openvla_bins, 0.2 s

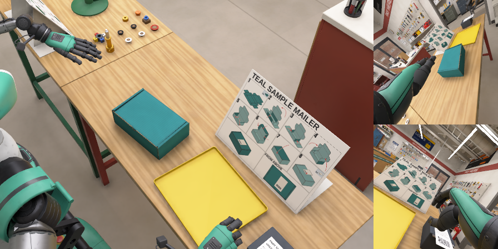R 121 300 1112, 47 6 88, 57 -78 -25, 31, tips 15 24 124, 24 70 126, 6 70 125, -10 40 66, -21 39 60. L -410 -219 1451, 25 63 73, -95 2 31, 29, tips 55 -104 74, 26 -143 97, 4 -153 102, -18 -145 98, -40 -123 85. Base. Camera 2048, 0 -61 -79

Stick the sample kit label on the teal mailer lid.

135 157 105 131 141 127 83 128 128 128 128 128 128 128 128 128 128 128 128 128 128 128 128 128 128 128 128 128 76 128 128 128 128 128 128 128 128 128 128 128 128 128 128 128 128 128 128
